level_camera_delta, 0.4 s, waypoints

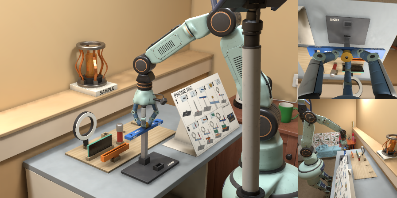R -9 664 1524, 0 100 0, -90 0 -43, 25, tips 0 -22 146, 16 10 146, -17 12 146. Base. Camera 1719, 0 34 94, 100 -1 0

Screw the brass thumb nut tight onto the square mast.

R501499500500603499486t500518491i479488487m521485486 B500500500
